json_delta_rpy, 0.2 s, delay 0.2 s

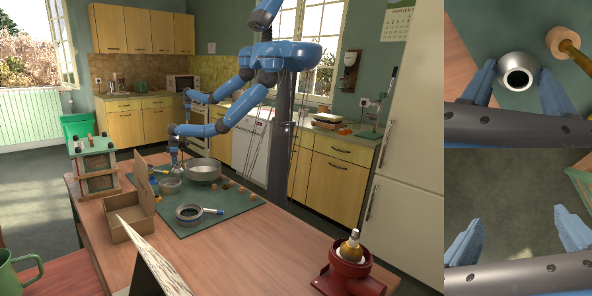R 469 -698 944, 0 0 -100, 0 100 0, 94. L 579 -19 802, 0 0 -100, 2 100 0, 59. Base. Camera 525 1527 1453, -15 -93 -34, -99 15 2

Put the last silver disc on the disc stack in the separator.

{"left": {"position": {"x": -0.7, "y": 1.0, "z": 26.9}, "grip": 0.54}}
